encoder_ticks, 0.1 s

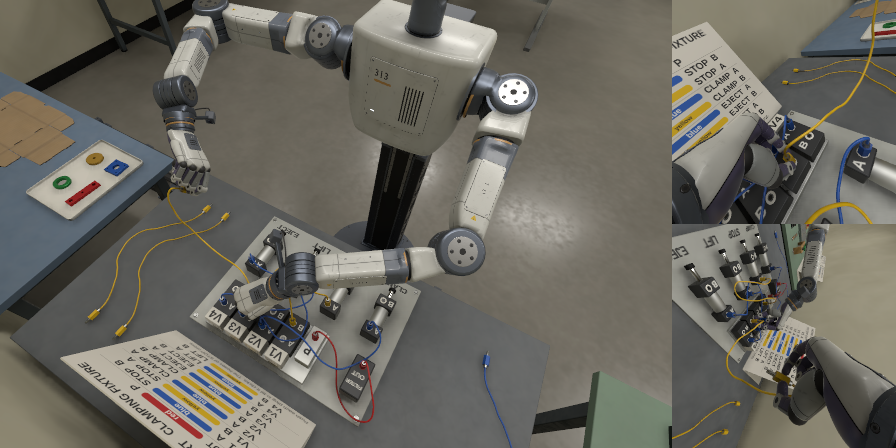R joints 44 86 -47 116 103 -35 -78, 529 -339 258, 69 -9 -72, 12 99 0, 3, tips 17 33 107, 19 57 107, 7 45 63, -10 43 56, -22 42 51. L joints 61 9 -77 68 61 -43 27, 608 -119 71, -14 -28 -95, -82 57 -5, 3, tips 15 -31 124, 16 -53 125, 7 -45 62, -10 -43 56, -22 -42 51. Torso joints 765. Base. Camera 814 211 897, -51 -26 -82, -50 87 3
2549,3029,1508,3367,3216,1648,1156,3,17,33,107,19,57,107,7,45,63,-10,43,56,-22,42,51,2743,2155,1171,2818,2744,1562,2352,3,15,-31,124,16,-53,125,7,-45,62,-10,-43,56,-22,-42,51,765,0,0,2048

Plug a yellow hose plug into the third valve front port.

2552,3020,1510,3358,3215,1638,1156,0,17,39,104,21,49,102,7,46,63,-10,43,56,-21,41,52,2736,2146,1156,2785,2761,1576,2331,0,19,-62,111,23,-22,108,7,-44,63,-11,-43,56,-22,-42,51,763,0,0,2048
